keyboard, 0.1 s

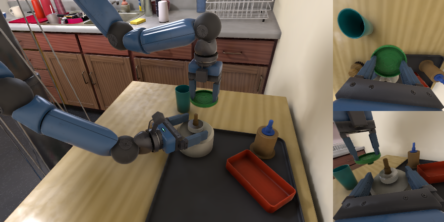R 58 421 476, 88 10 47, 48 0 -88, 90. L 102 379 577, 0 100 -1, 91 -1 -42, 66. Base. Camera 512, -4 60 80, 100 6 0

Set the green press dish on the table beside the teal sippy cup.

L> d4 f18 w10 e4 z3
